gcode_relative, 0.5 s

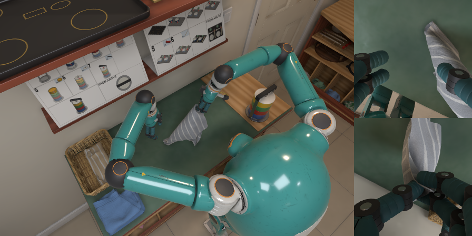R 415 23 291, 24 24 -94, -75 66 -2, 0, tips 0 3 143, 12 12 143, -12 8 148. L 454 241 230, -3 -8 -100, 59 -80 5, 53, tips 0 36 145, 12 -35 147, -12 -35 147. Base. Camera -76 447 1148, 48 -29 -83, -55 -83 -3

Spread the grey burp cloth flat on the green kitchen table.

T1 G91 G1 X-3.0 Y-4.4 Z41.1 A4.0 B-3.1 C-12.7 S0.0
T1 M100 (thumb) 0.0 0.0 1.1
T1 M100 (middle) 0.0 -1.0 -0.2
T2 G91 G1 X-1.6 Y18.1 Z-4.3 A-4.6 B8.5 C15.6 S52.8
